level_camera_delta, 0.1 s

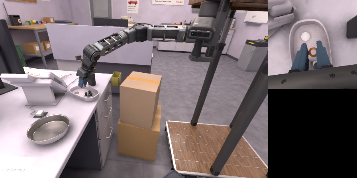R -297 383 736, -40 90 18, 42 1 91, 21. Camera 452, 2 48 88, 100 -4 0

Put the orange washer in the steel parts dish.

R500485452499488499492
